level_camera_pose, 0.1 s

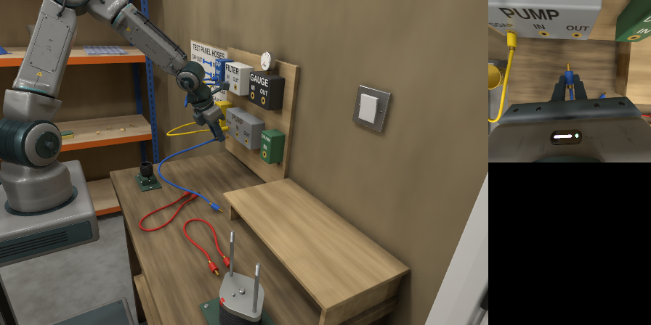R -65 389 1007, 36 90 24, 58 -2 -81, 15. Camera 582, 2 43 90, 100 -5 0
R484597502536590524558498419015

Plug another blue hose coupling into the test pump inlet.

R479602510539589523551500414000
